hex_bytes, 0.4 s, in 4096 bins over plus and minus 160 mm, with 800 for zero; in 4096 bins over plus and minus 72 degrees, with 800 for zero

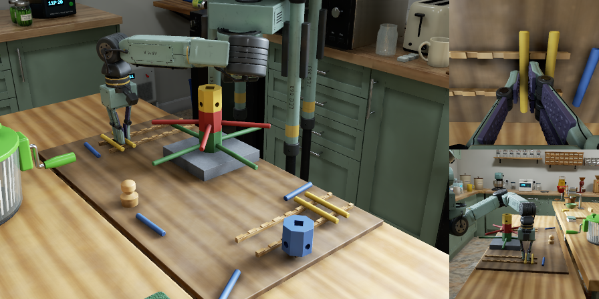R -286 582 1332, 0 100 0, -78 0 -63, 11. Base. Camera 621, 0 43 90, 100 1 0

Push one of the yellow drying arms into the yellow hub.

8237FC6F280080080EF26800800800
